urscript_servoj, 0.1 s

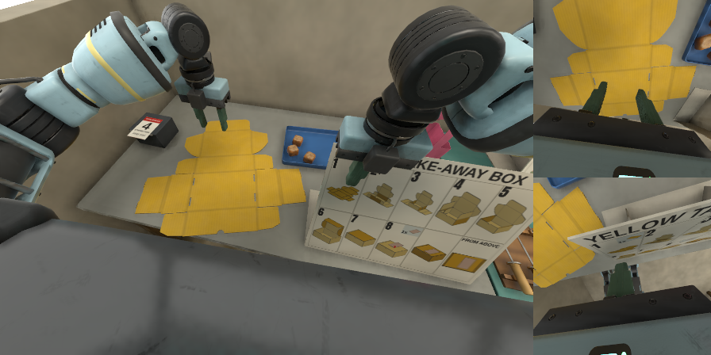R joints 116 35 -77 121 100 -102 91, 388 -123 243, -1 -1 -100, -7 -100 1, 0. L joints 106 38 -71 91 84 -104 47, 545 223 203, 0 0 -100, -8 -100 0, 52. Torso joints 433. Base. Camera 170 12 531, 55 9 -83, 16 -99 0
servoj([2.0262, 0.6128, -1.3435, 2.1119, 1.7384, -1.7774, 1.5884]) # right
rq_move(255) # right
servoj([1.8474, 0.6695, -1.2369, 1.5894, 1.4647, -1.8193, 0.8127]) # left
rq_move(135) # left
set_torso([0.433])
set_base([0.000, 0.000, 0.0000])

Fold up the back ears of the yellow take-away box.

servoj([2.0253, 0.6173, -1.3427, 2.1146, 1.7369, -1.7759, 1.5863]) # right
servoj([1.8486, 0.6655, -1.2382, 1.5869, 1.4641, -1.8214, 0.8143]) # left
set_base([-0.007, 0.011, 0.1053])
